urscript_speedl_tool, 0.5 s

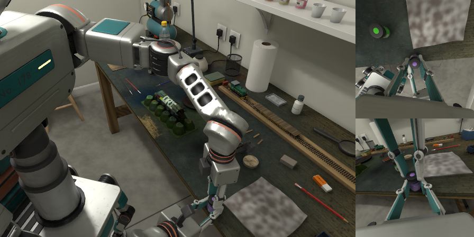R 106 684 419, 68 36 64, 69 -1 -73, 33. L 111 640 424, 1 100 0, 22 0 -97, 34. Camera 706, 0 64 77, 100 0 0

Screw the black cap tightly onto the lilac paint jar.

speedl(in_tool([0.000, 0.000, 0.000, 0.00, 0.00, 0.00]), a=5) # right
rq_move(214) # right
speedl(in_tool([0.001, 0.001, 0.000, 0.00, -0.01, 2.04]), a=5) # left
rq_move(255) # left
